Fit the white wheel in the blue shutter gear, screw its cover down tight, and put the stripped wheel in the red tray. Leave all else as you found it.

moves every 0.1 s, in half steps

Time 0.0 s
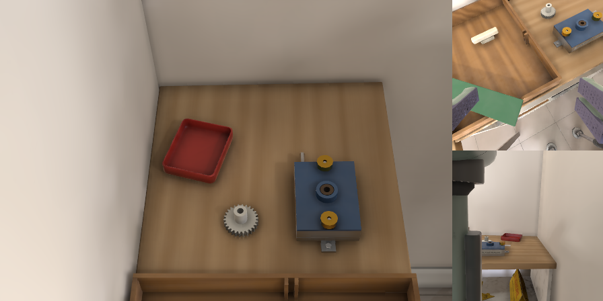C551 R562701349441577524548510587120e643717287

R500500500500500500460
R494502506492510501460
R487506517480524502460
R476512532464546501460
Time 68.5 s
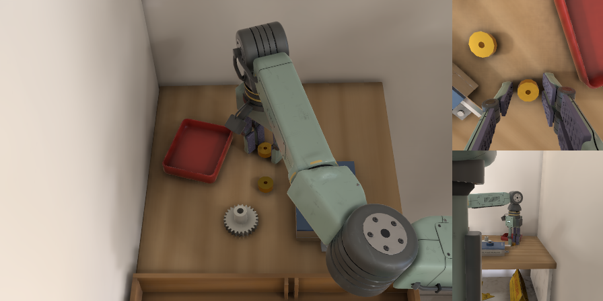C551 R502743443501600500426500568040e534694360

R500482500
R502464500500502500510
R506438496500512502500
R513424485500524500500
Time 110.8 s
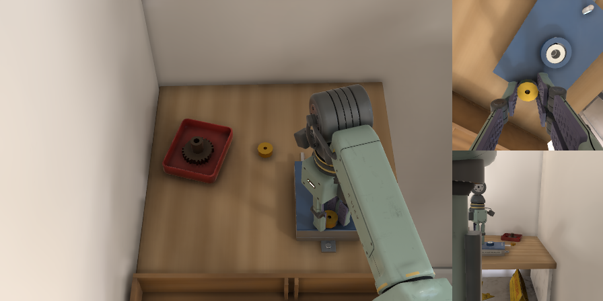C551 R526734399500600500589500546025e556693316

R500500500500622500500e500500500
R500500500500624500500e498506500
R500500498500624498500e500500500
R500500500500624500500e498504500
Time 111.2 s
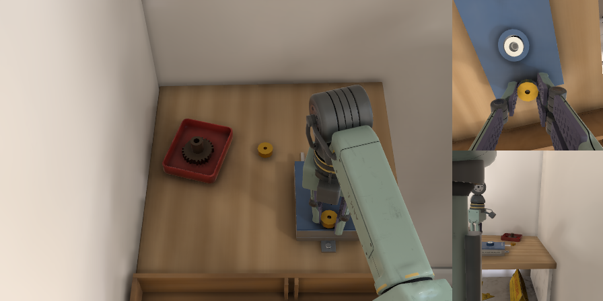C551 R526734399500600500591500459025e556693316

R500502500500626500500e500500500
R500502500500622500500e504492500
R500502500500626500500e500500500
R500502500500624500500e500500500
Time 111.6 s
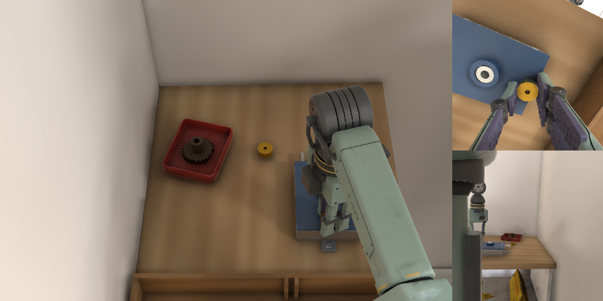C551 R526734399500600500524500403025e556693316

R500502500500624500500e498504500
R500502500500622500500e500500500
R500502500500626500500
R500502500500624500500e494510502
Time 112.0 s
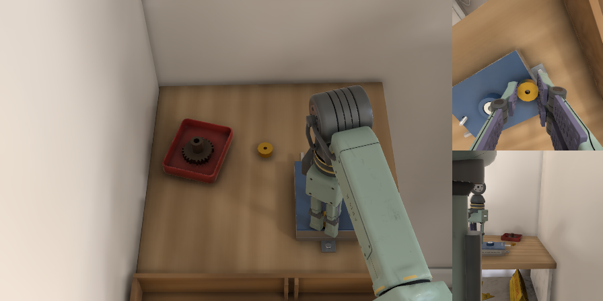C551 R526734399500600500439500421025e555695316

R500502500500596500500
R500502500500546500500e500500500
R500502500500514500500
hold
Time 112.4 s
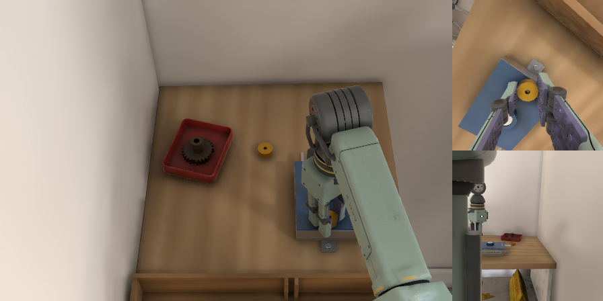C551 R526734399500600500417500444025e555695316

hold
R500502500500500500510
R500502500500500500509
R500500500
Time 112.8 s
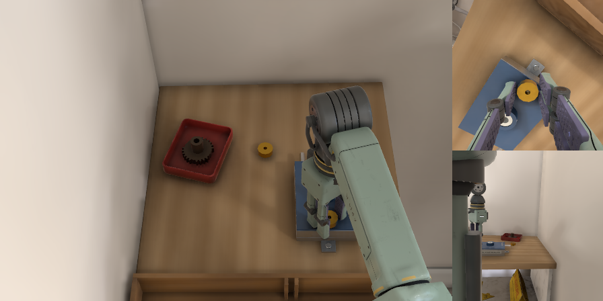C551 R526734399500600500417500445032e555695316

hold
R500500500500472500500
R500500500500424500500
R500500500500388500500
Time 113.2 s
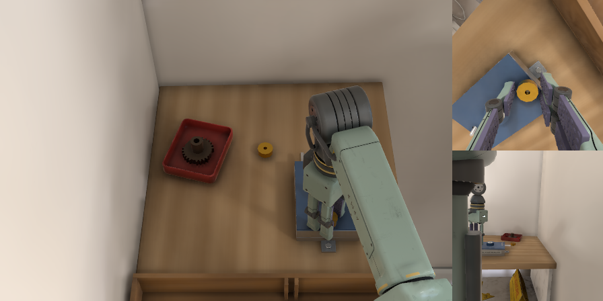C551 R526734399500600500441500419034e556692316

R500498500500378500500e530440502
R500500500500376500500e520462500
R500500500500374500500e508486501
R500500500500378500500e502498500
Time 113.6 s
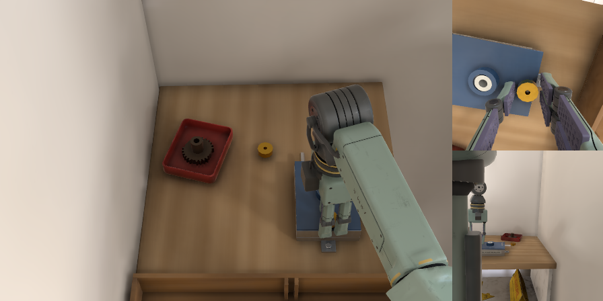C551 R526734399500600500527500404034e560684316

R500500500500378500500e500500500
R500498500500378500500e500498500
R500500500500376500500e500500500
R500500500500378500500e496508498
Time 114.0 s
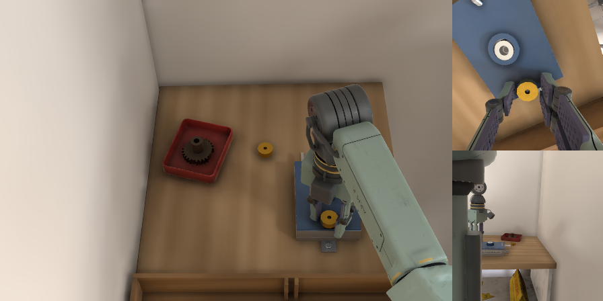C551 R526734399500600500592500460034e560684316

R500500500500378500500e502498500
R500500500500374500500e502498500
R500500500500376500500e498504500
R500500500500378502500e498502500
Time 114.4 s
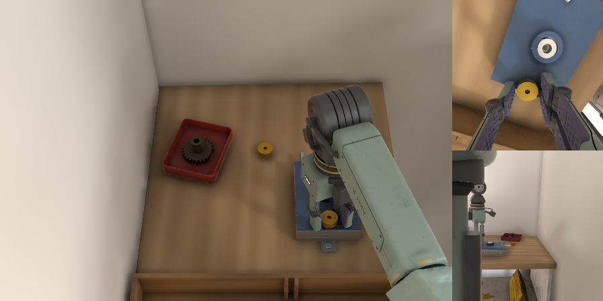C551 R526734399500600500588500547034e560685316

R500500500500376500500e500500500
R500500500500376500500e500500500
R500500500500376500500e502496502
R500500500500378500500e500500500
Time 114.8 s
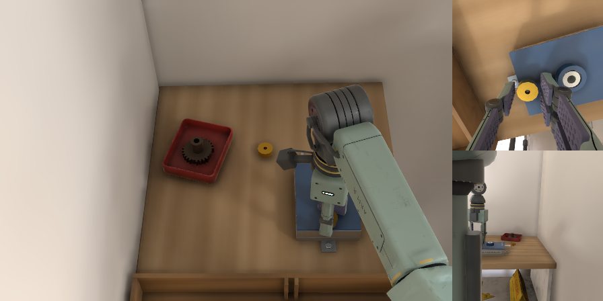C551 R526734399500600500529500596034e560684316

R500500500500376500500e496508500
R500500500500378500500e500500500
R500500500500378500500e500498500
R500500500500402500466e502494500
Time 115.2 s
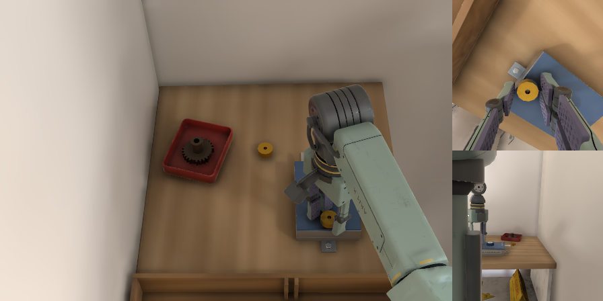C551 R526734399500600500435500576034e560684316

R500502500500452500500
hold
R500498500500498500500
hold
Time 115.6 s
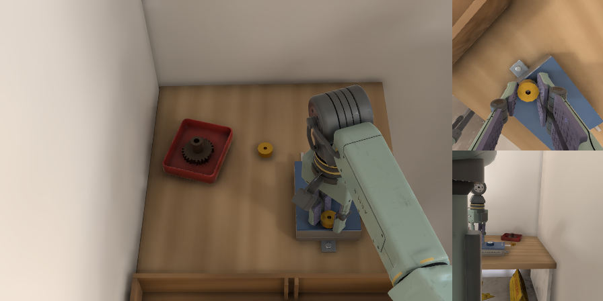C551 R526734399500600500426500568025e561684316

hold
hold
hold
R500498500500528500500
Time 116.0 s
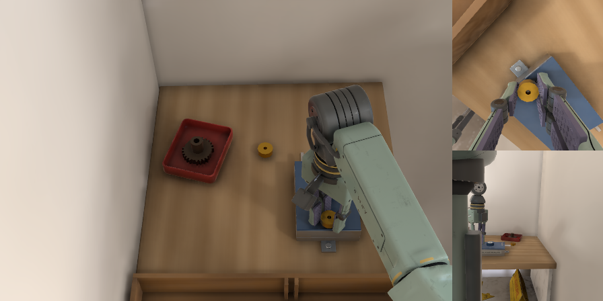C551 R526734399500600500426500568025e561683316

R500498500500576500500
R500498500500610500500e472556500
R500498502500620500500e476546502
R500498502500622500500e488522501
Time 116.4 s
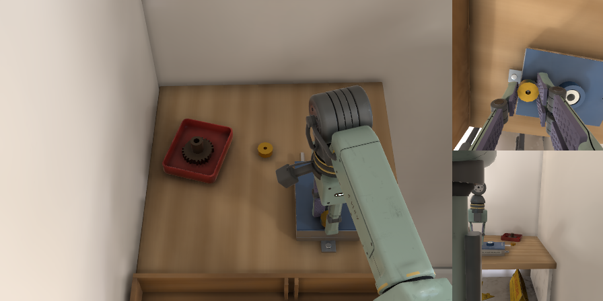C551 R526734399500600500498500600025e556692316

R500500502500624500500e498502500
R500500500500622500500e498504500
R502500500500622498500e502496500
R502500500500622498500e498504500
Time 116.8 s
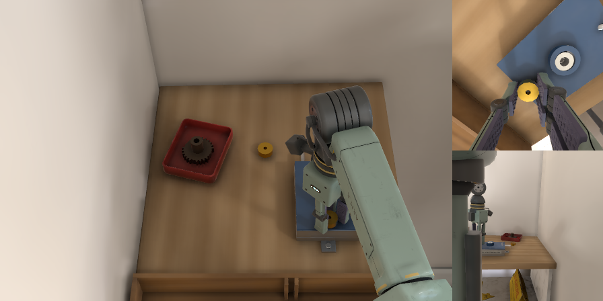C551 R526734399500600500576500565025e556693316

R502500500500624500500e500502500
R502500500500626500500e500500500
R502500500500626498500e498502500
R502500500500624500500e500498502
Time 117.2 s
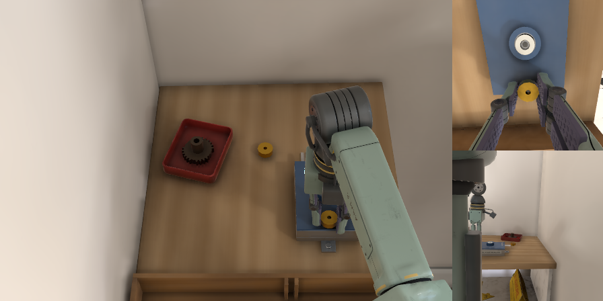C551 R526734399500600500598500480025e555693316

R502500500500622500500e504494500
R502500500500622500500e502496500
R502500498500624500500e502496500
R502500498500624500500e498506500
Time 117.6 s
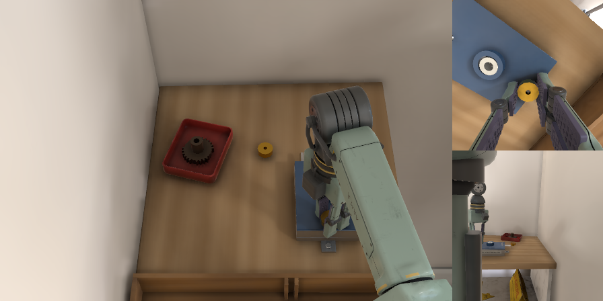C551 R526734399500600500545500411025e556693316

R502500498498622500500e500498502
R500500498498622500500e498502502
R500500498500624500500e500500500
R500500498500622500500
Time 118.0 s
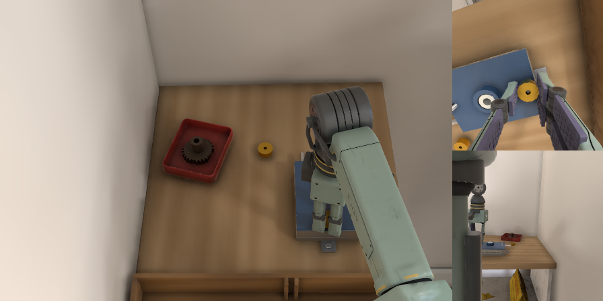C551 R526734399500600500458500409025e556694316

R500500498500624500500e496506502
R500500498500596500500
R500500498500550500500e500498502
hold
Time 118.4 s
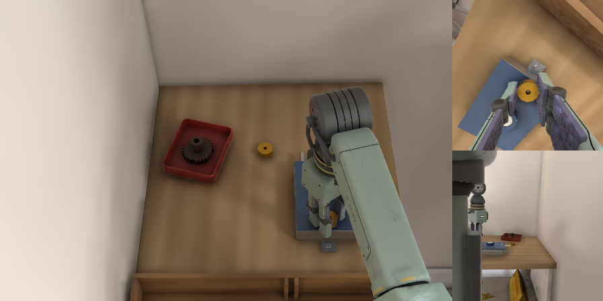C551 R527734399500600500417500444025e555695316

hold
hold
R500500500500500500510
hold
hold
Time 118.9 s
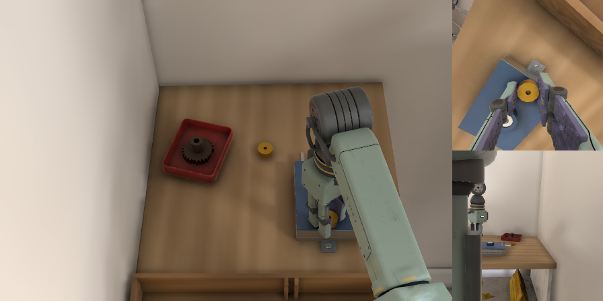C551 R527734399500600500417500445027e555695316

hold
R500500500500472500500
R500500500500424500500
R500498500500390500500
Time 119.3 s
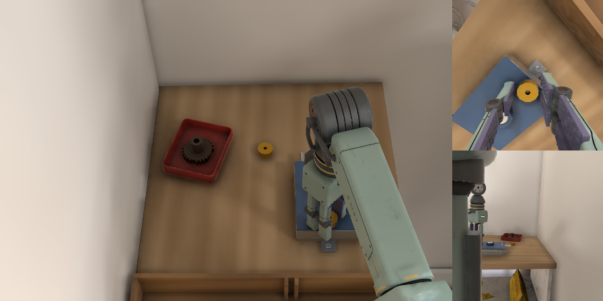C551 R526734399500600500426500433035e556692316

R500498500500378500500e530440502
R500500500500376500500e518462503
R500500500500376500500e506488502
R500500500500376500500e500500500
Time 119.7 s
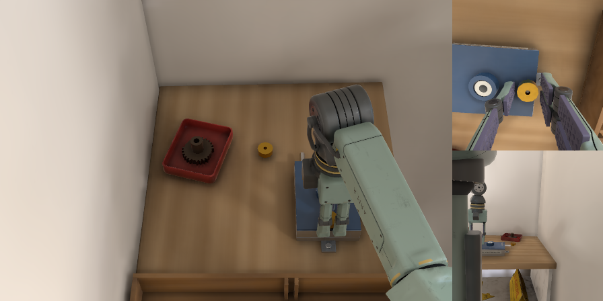C551 R527734399500600500515500401035e560685316

R500500498500376500500e500500500
R500498500500376500500e502498500
R500500500500378500500e500500500
R500500500500378500500e500500500
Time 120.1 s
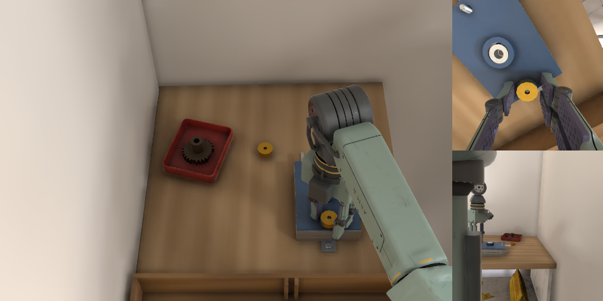C551 R526734399500600500586500450035e560684316

R500500500500374500500e502496500
R500500500500376500500e500502500
R500500500500378500500e496508498
R500500500500376500500e502496500
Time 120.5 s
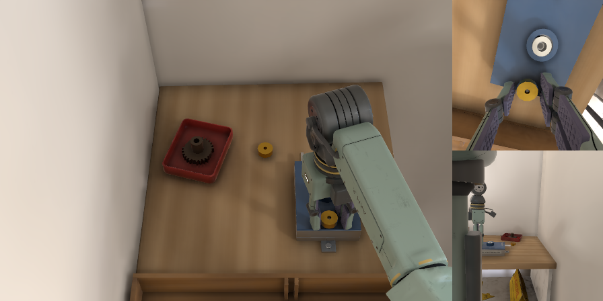C551 R526734399500600500596500526035e560685316

R500500500500376500500e502496500
R500498500500376500500e500502500
R500500500500376500500e500502500
R500500500498378500500e498504500
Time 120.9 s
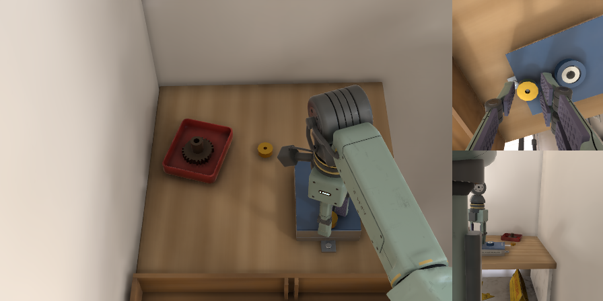C551 R526734399500600500528500596035e560684316

R500500500498378500500e500496502
R500500500500378500500e502494502
R500500500500378500500e500502498
R500500500500404500465e498504500
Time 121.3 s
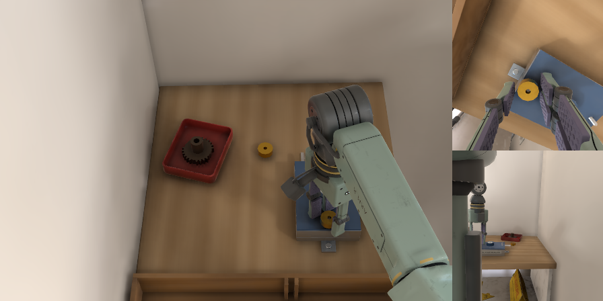C551 R527734399500600500444500583035e560684316

R500500500500450500500
hold
R500500500500498500500
hold
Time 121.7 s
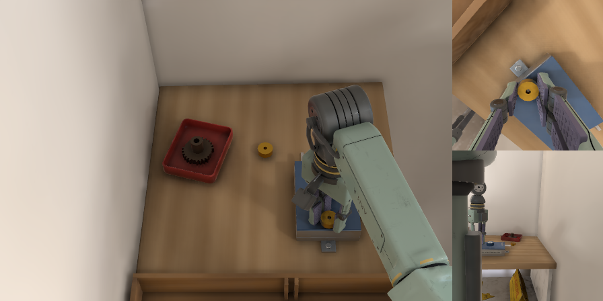C551 R527734399500600500426500568026e560684316

hold
hold
hold
R500500500500528500500
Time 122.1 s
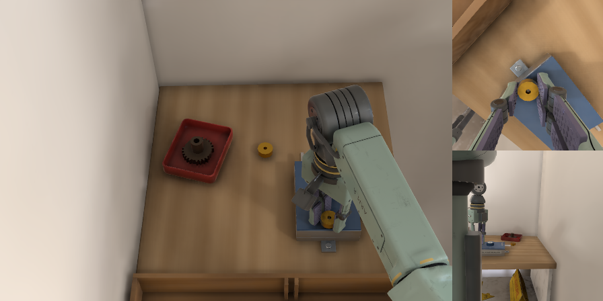C551 R527734399500600500426500568025e560684316

R500500500500576500500
R500500500500610500500
R500500500500618500500
R500500500500622500500e486526501
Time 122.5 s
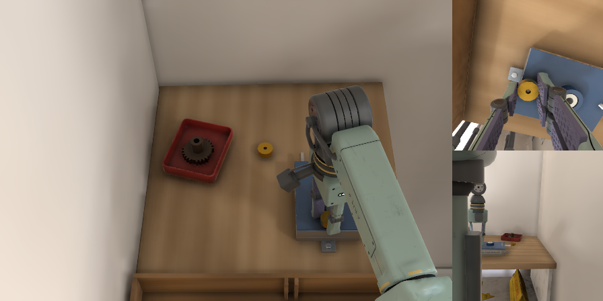C551 R526734399500600500475500597025e556692316

R500500502500624500500e498502500
R500500502500626500500e498502500
R500500502500626500500e502496500
R500500500500624500500e500502500
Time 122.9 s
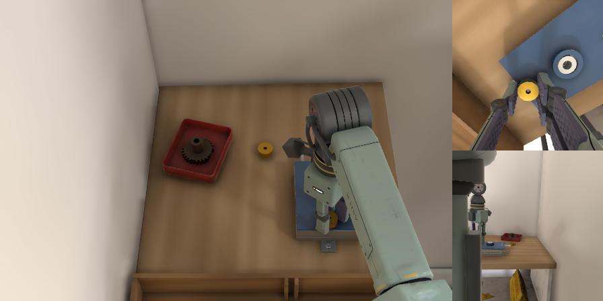C551 R526734399500600500569500572025e556693316

R502500500500622500500e500502500
R502500500500626500500e500500500
R502500500500626500500e500500500
R502500500500622498500e502496500
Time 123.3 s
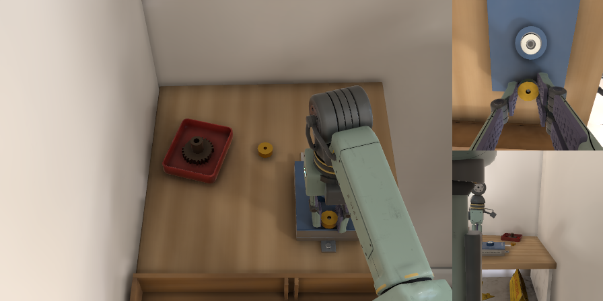C551 R526734399500600500600500491025e556693316

R502500500500624498500e502496500
R502500500500622498500e500500500
R502500500500624498500e500498500
R502500500500624500500e496506502
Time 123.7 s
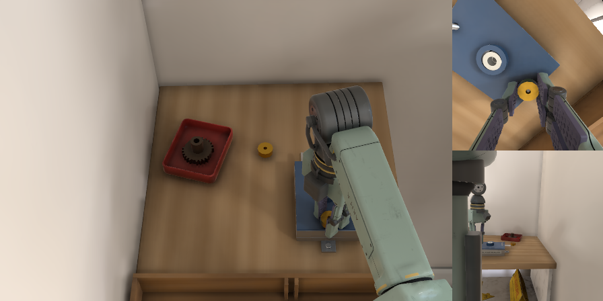C551 R526734399500600500556500417025e556693316

R502500498500626500500e500502500
R502500498500624500500e500502500
R502500498498622500500e500498500
R502500498498624500500e494508502
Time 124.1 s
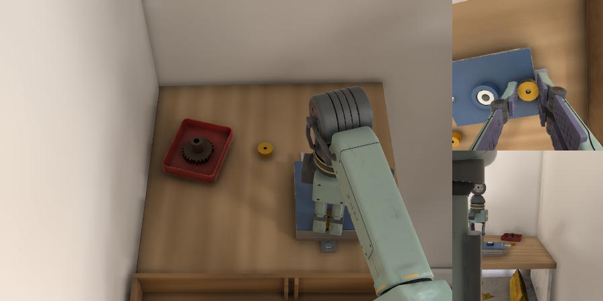C551 R526734399500600500468500405025e556694316

R500500498498622500500e498504500
R500500498498596500500
R500500498498548500500
hold
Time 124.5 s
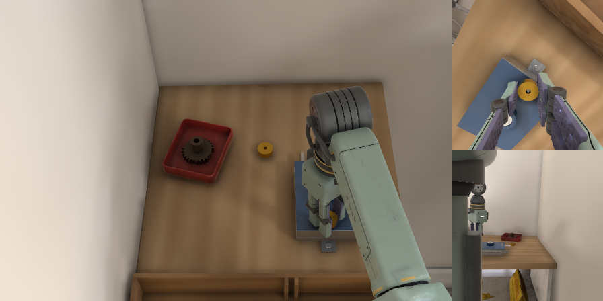C551 R526734399500600500417500444025e554696316

hold
R500500498500500500510
R500500498500500500509
hold
